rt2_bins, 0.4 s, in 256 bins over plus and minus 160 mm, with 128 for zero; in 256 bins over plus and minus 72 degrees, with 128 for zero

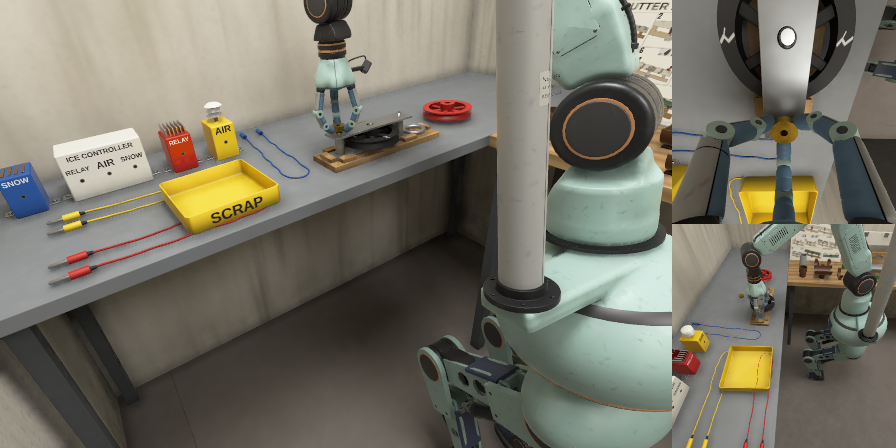R 439 200 889, -1 0 -100, -94 33 1, 24, tips 0 -20 145, 18 10 146, -17 10 145. Base. Camera -373 559 1180, 78 -32 -53, -42 -90 -8

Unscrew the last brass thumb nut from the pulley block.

0 128 128 128 128 127 182 235 128 111 138 149 141 144 107 138 143 128 128 128
